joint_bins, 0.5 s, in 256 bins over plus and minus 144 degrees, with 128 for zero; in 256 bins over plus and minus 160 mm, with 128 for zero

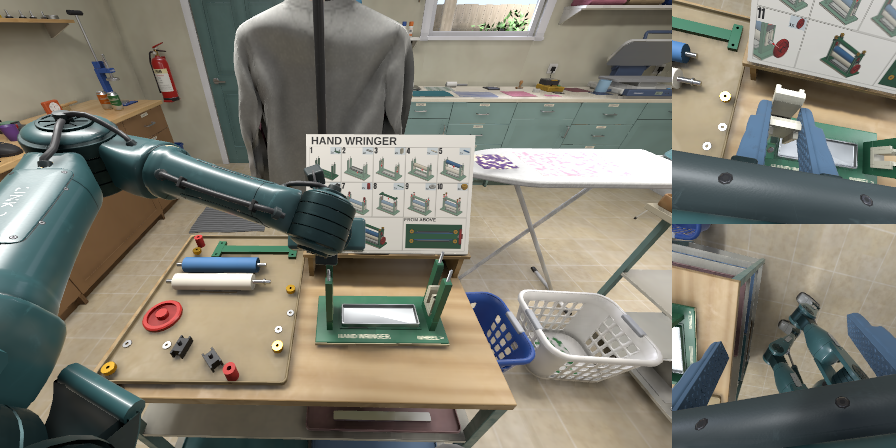R joints 118 72 -91 122 -68 107 -83, 336 -300 355, 0 0 -100, -69 -72 0, 110. L joints 101 43 -103 130 50 -94 -72, 463 182 258, 65 24 -72, 34 -94 0, 24. Torso joints 439. Base. Head 21 36. Camera 110 32 582, 75 29 -59, 36 -93 0

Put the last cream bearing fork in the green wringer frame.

128 128 128 128 128 128 128 255 124 127 125 128 123 129 131 4 128 128 128 128 128 128
